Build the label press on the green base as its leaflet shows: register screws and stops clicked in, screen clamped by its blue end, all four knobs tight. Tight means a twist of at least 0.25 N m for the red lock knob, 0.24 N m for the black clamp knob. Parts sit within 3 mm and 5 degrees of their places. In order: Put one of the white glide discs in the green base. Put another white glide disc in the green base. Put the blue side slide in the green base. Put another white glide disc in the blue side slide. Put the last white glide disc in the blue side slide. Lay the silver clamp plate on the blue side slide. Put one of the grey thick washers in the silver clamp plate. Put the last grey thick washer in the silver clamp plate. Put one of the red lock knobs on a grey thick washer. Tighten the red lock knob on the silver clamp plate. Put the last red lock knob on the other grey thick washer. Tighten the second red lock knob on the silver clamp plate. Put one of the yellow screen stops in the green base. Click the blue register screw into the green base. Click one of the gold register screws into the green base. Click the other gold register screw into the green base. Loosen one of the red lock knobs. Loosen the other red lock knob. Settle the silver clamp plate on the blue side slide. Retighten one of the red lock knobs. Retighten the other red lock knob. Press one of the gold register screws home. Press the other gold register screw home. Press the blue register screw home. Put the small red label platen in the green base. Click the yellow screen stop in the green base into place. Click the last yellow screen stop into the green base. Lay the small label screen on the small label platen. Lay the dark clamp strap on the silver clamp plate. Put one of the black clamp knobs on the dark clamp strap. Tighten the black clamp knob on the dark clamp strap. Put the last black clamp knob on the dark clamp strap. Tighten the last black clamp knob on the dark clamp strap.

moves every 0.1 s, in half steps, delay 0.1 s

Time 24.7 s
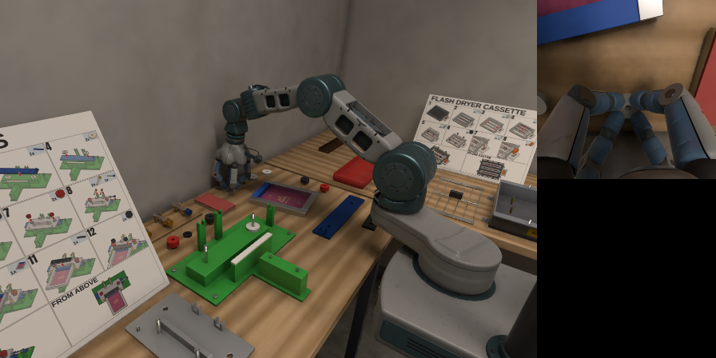C526 R473632505491599506402492483015t500485656i517500656m500519657r483500657e533544459

Ri490500495m500488494r512500494
Rt500506497i489500495m500487494r513500494
Rt500507497i488500494m500486493r514500493
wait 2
R501484491
R502466478
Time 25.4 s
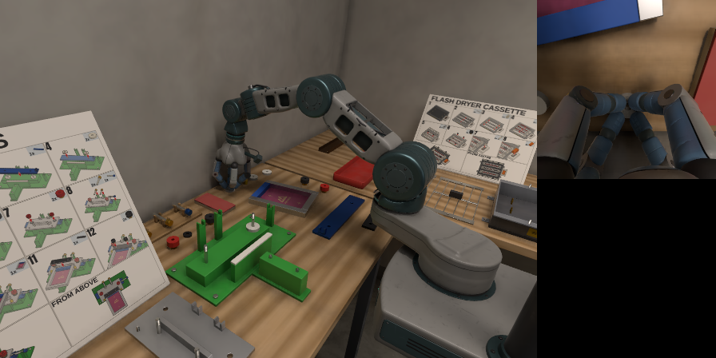C526 R474632505491599506402492483014t500486656i516500656m500519657r483500657e533544459

R505450448
R508448422
R509448401
R511448391
R512450386
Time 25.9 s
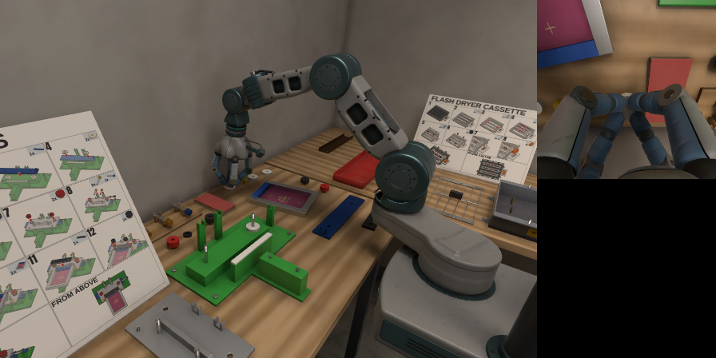C526 R475619486491599507402492483014t500486656i516500656m500519657r483500657e539531449

R512452386e537456443
R508456384
R505462382
R495472378498502496500
R491482378
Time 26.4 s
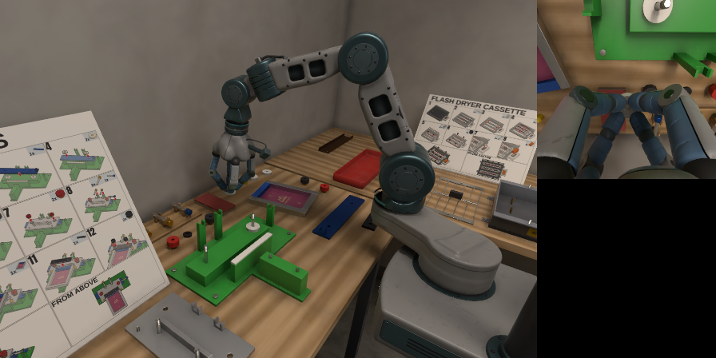C526 R478607455491599507402492483014t500486656i516500656m500519657r483500657e548519433

R487490377498502496500
R484494378497502498500
R481496378
R481498378498502499500
R481496385
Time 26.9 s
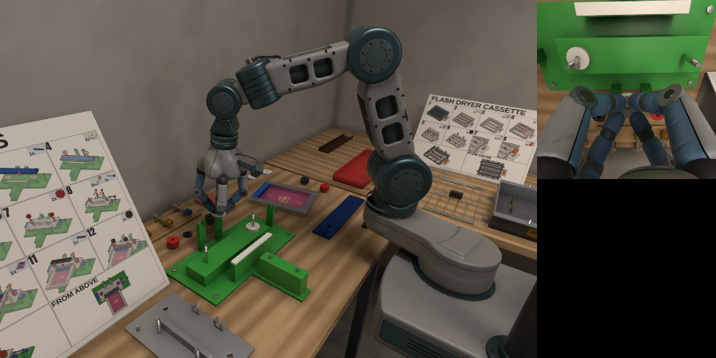C526 R474605422493600505401494485014t500486656i516500656m500519657r483500657e547516419

R484496396498500499500
R488498419
R493500441498500499500
R496500469
hold
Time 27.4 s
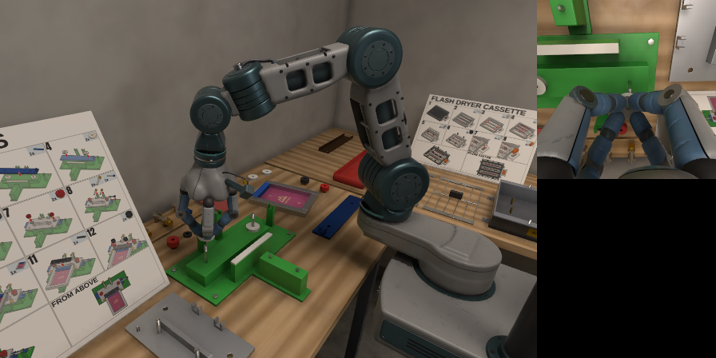C526 R471605400494600505401494486014t500486656i516500656m500519657r483500657e542516409

hold
hold
hold
hold
R499508502
R499516502
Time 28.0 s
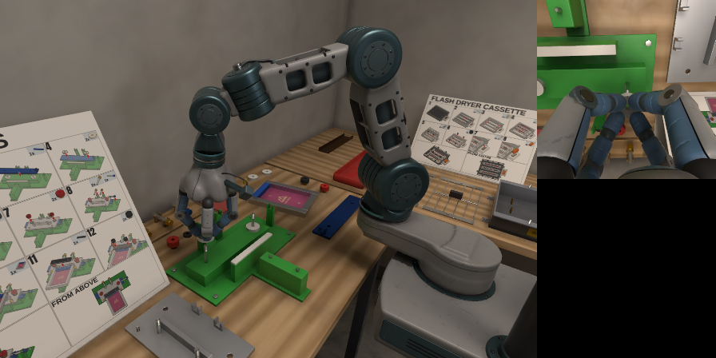C526 R471605400494600504401494486014t500486656i516500656m500519657r483500657e542516408

R499518502
R499516502
R500512500
R500508500
hold
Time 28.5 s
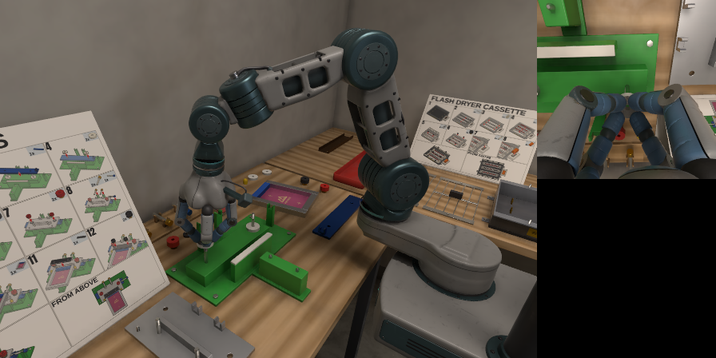C526 R471609400494600504401494486014t500486656i516500656m500519657r483500657e541517408

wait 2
R500502500
R500506500
R500508500
R499508502
R499508502
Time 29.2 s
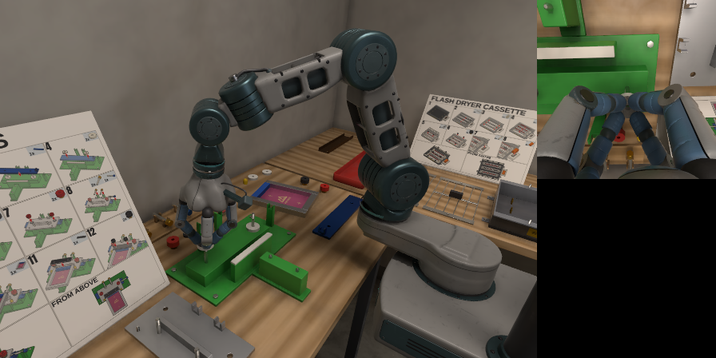C526 R471610400494600504401494486014t500486656i516500656m500519657r483500657e540517408

R502508501
R502506501
hold
R500500500
hold
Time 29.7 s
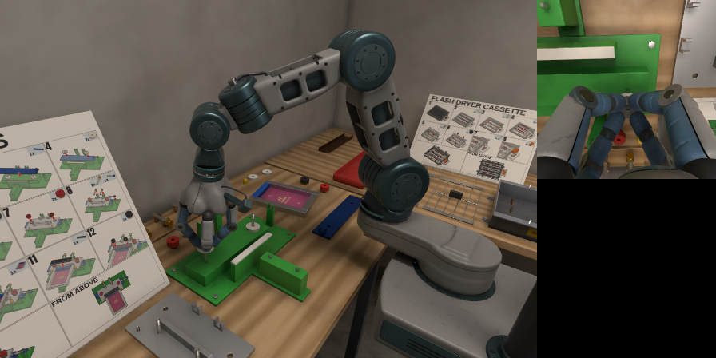C526 R471612400494600504401494486014t500486656i516500656m500519657r483500657e540517408

hold
R500516500
R500530500
R500534500
R500530500
R500526500
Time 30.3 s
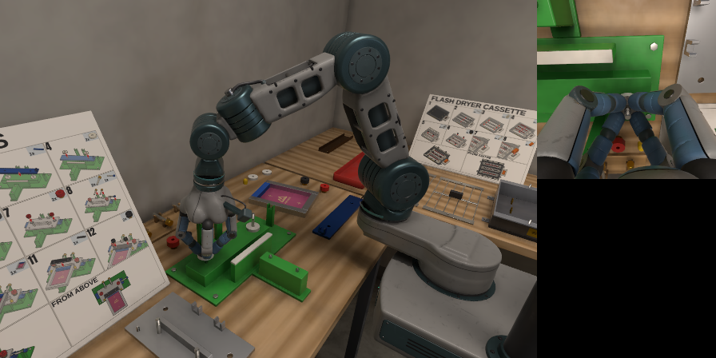C526 R471618400494600504401494486014t500486656i516500656m500519657r483500657e538518408

R500524500
hold
R500504500
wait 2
Rt500505497i490500495m500488494r512500494
Rt500499499i497500498m500495497r504500497
Rt500491501i506500501m500503500r495500500
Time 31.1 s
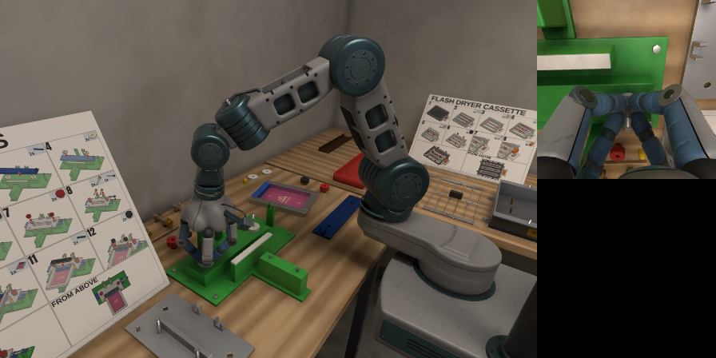C526 R471622400494600504401494486014t500486656i516500656m500519657r483500657e536519408

Rt500489502i509500502m500506501r491500501
Rt500491502i509500502m500508501r491500501
Rm500505501
Ri502500500r498500500
hold
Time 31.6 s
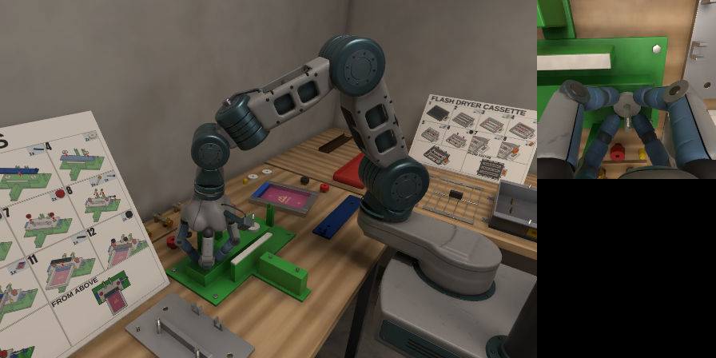C526 R471622400494600504401494486032t500475658i526500657m500525657r475500657e536519408

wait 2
R500486500
R500466500
R510442507
R524424518501498498500
R547426538501488498500t500488500i512500500m500512500r488500500
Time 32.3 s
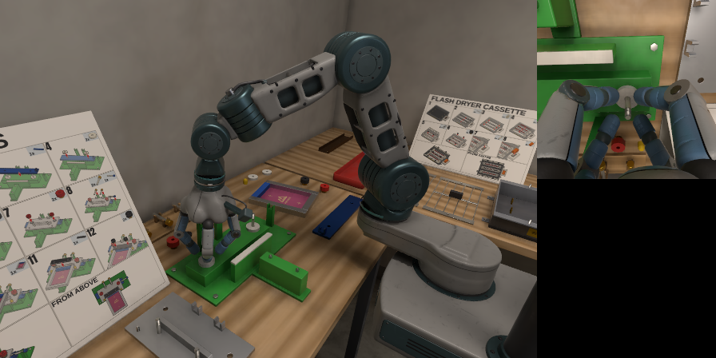C526 R471615400493600504401494486032t500475658i525500657m500525658r475500657e539517408

R573450557501472498500t500476500i524500500m500524500r476500500
R593476570500460496500t500475500i526500500m500526500r474500500
R600496577502450494500e589486550
R599512576502442494500
R599520576502438494500r497500500
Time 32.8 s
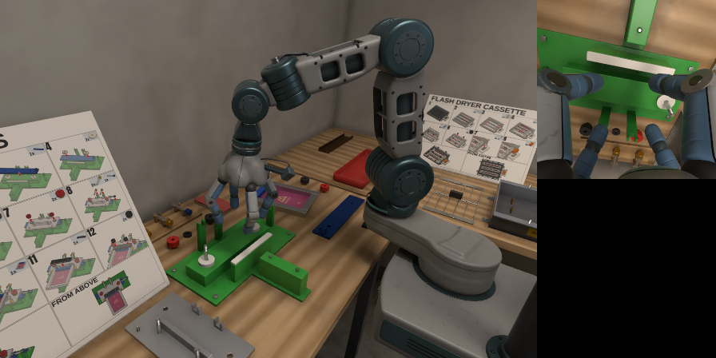C526 R490604416494600504409496459083t500449658i550500657m500551658r450500658e561511419

R598524573500434493500
R598526573500432493500
R597528575500432496500
R597528575500432496500
R597528575500434496500
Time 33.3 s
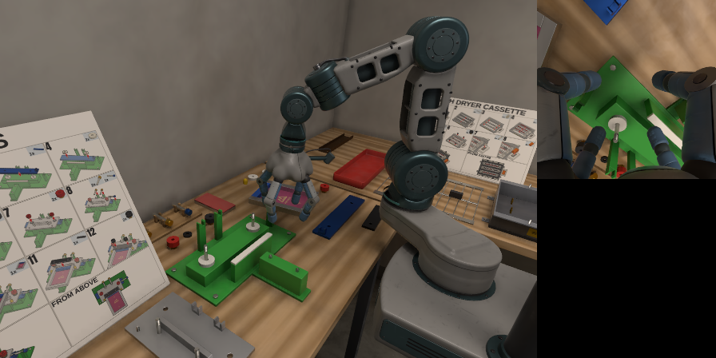C526 R517610436496600502449500414088t500447658i554500657m500554658r447500657e581510427

R595528574500436496500
R595526574500442496500
R597526575499448497500
R594526572499458497500
R588526566499470497500
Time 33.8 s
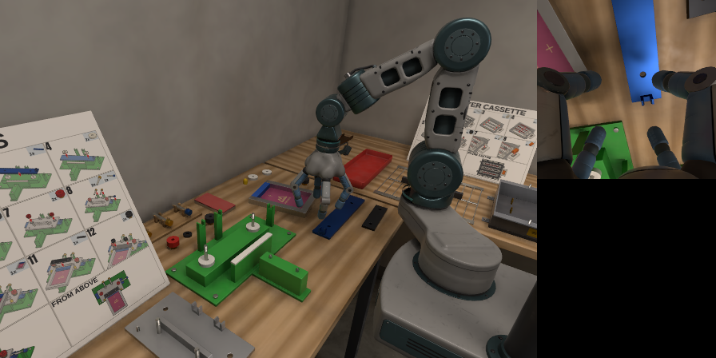C526 R542618456499600500503500400088t500447658i554500657m500554658r447500657e595510431

R574522555501484498500
R558516542e526504515
R538510527e520504513
R516504513
hold
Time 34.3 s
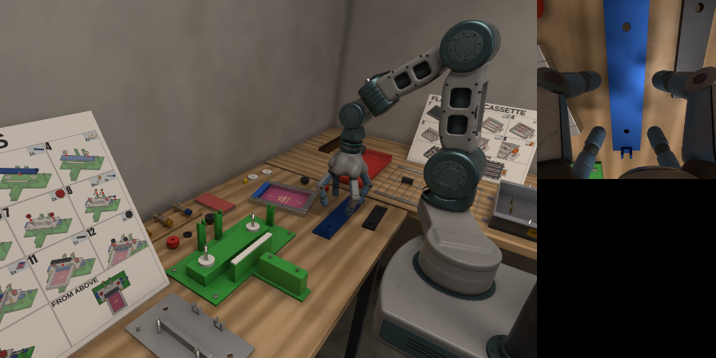C526 R560623470500600500517500402088t500447658i554500657m500554658r447500657e602511435

hold
hold
R500514500
R500528500
R500532500
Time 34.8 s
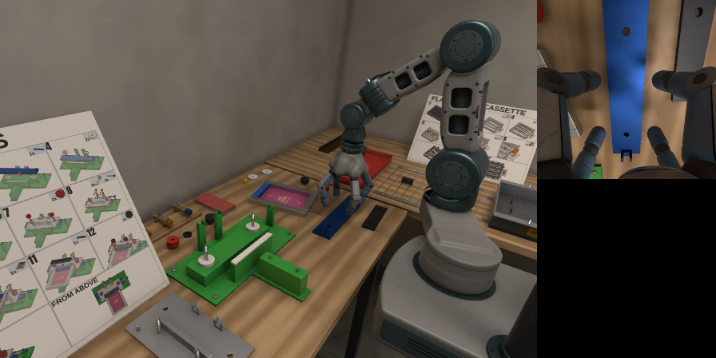C526 R560624470500600500517500401088t500447658i554500657m500554658r447500657e601511436

R502528501
R500522500
R500516500
R500510500e501506506
R500506500
